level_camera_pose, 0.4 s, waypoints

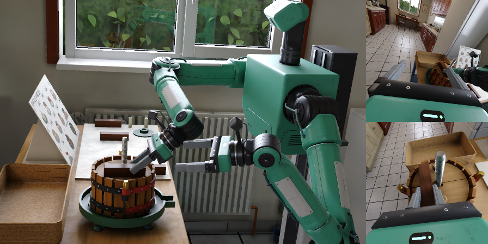R -103 615 1367, -75 65 -12, -16 0 99, 31. L 40 489 1175, -96 20 17, 15 -13 98, 110. Base. Camera 801, 2 32 95, 100 -7 0
R474654592425565488484500599031 L510622544404520517515487598110 B500500500

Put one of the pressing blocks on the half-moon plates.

R474654592425565488484500599052 L510622544404520519517487598110 B500500501
